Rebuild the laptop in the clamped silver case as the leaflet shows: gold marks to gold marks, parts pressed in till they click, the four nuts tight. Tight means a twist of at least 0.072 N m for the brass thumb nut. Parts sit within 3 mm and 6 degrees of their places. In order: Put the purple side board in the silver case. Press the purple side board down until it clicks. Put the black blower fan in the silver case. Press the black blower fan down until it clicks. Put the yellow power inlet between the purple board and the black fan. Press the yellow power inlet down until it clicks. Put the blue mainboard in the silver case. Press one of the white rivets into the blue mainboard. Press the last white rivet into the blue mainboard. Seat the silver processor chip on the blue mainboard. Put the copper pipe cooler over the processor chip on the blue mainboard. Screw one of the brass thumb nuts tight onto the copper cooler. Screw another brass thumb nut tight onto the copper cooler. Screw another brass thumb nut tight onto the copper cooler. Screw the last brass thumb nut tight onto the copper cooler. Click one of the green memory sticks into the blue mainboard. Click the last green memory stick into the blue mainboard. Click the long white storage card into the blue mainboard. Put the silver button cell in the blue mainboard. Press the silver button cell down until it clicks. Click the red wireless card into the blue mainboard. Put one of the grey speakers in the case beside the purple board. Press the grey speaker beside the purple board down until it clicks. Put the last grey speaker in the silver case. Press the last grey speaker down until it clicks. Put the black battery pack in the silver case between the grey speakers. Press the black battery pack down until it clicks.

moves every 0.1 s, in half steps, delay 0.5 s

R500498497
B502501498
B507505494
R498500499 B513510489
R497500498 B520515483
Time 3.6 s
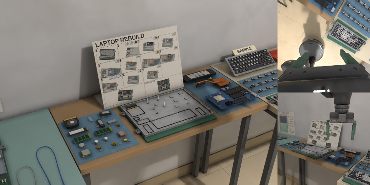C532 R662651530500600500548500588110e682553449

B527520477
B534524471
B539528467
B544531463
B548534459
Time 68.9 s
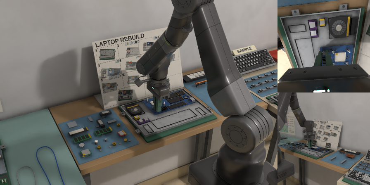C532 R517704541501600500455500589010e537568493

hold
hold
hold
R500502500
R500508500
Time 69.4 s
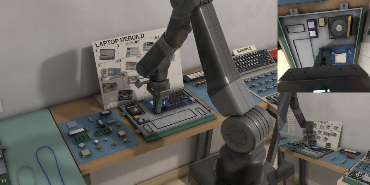C532 R516706541500600501455500589010e536569494

R500512500
R500514500
R500518500
R500518500
hold
R500508500
R500500500
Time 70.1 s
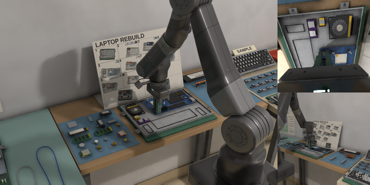C532 R516706541500600501455500589010e536570495

R500496500
R500494500
hold
hold
R500498500
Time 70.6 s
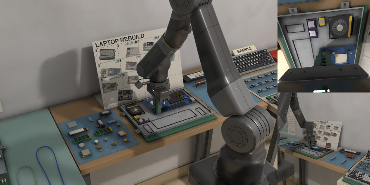C532 R517707541500600500455500589010e536570495

R500502500500500500510
R500504500500500500507
hold
hold
hold
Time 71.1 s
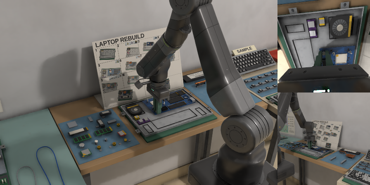C532 R517707541500600500455500589010e536570495

hold
R501500498
R500482497
R493462493
R467462471
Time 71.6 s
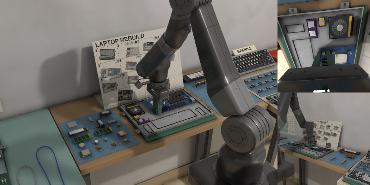C532 R516707541500600500455500589017e536570495

R436476449500500500506
R418490436
R414496431
R414498428
R413498429
R414500431
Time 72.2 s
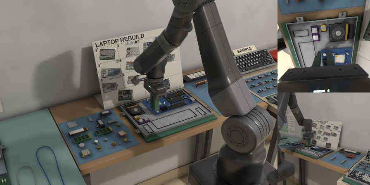C532 R511701537500600500455500589017e537567490

R414500431
R414500431
R414498431
R414498431
R419500434
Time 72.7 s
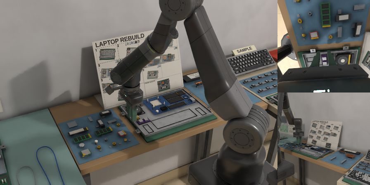C532 R490700520501600501455500589023e527567478

R439506451
R461512469
R483508485
R496504495
hold
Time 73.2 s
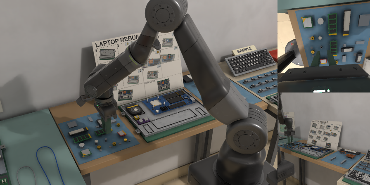C532 R466700501501600501455500589023e516571468

hold
hold
R503508500
R503518500
R502524501
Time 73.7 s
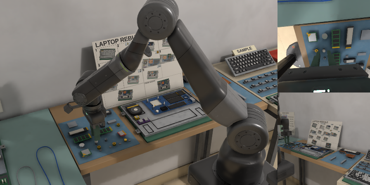C532 R456702493501600500455500589023e511575464

R503522500
R503512500
R503502500
hold
R503498500500500500476
hold
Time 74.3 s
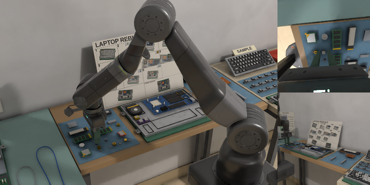C532 R456706494501600500455500589023e509577464

hold
hold
hold
hold
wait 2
R502482501
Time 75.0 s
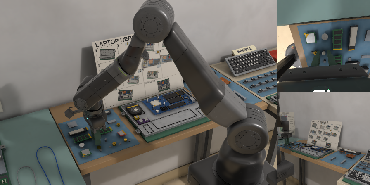C532 R456707494501600500455500589020e508578465

R506464505
R530460519
R557468537
R577480551
R588492556
R591500558
R590500560
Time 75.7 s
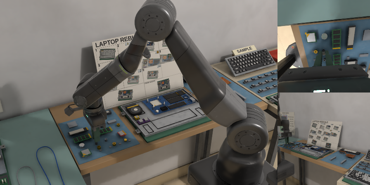C532 R456704494500600500455500589010e510575464

R590498560
R591498558
R591498558
R591498558
R591498558
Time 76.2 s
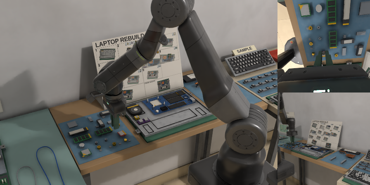C532 R476699507500600500455500589010e522569471

R590498560
R590498560
R590500560
R590500560
R590498560
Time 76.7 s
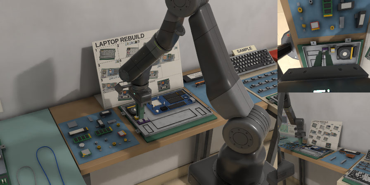C532 R500699524500600500455500589010e533565481

R591498558
R589500557
R588500559
R581500556
R557514537
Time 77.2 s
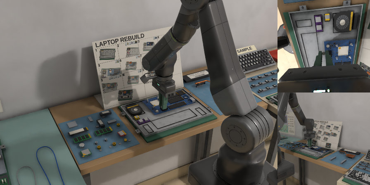C532 R524699540500600500455500589010e544565491

R530526519
R510520507
R502508501
hold
hold
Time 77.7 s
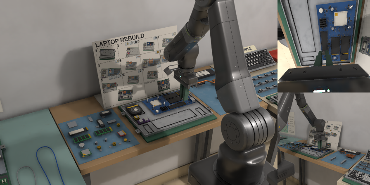C532 R548699556500600500455500589010e555566501

hold
hold
R500498497
hold
hold
